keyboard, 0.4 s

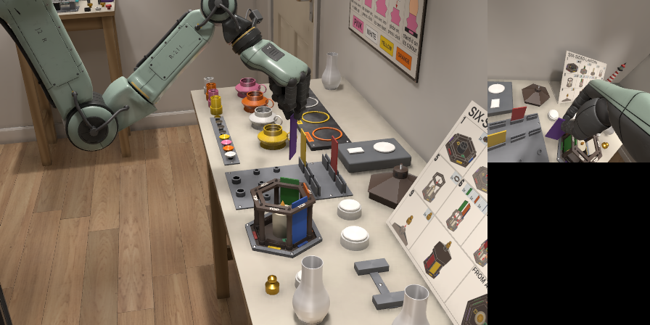R 87 490 1125, 15 99 7, 81 -8 -58, 0, tips 20 47 148, 23 64 151, 8 53 77, -13 50 68. Base. Camera 1556, -2 47 88, 100 3 0

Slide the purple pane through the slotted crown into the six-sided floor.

> a45 r16 s68 e15 middle 0 1 -1 ring 0 2 -1
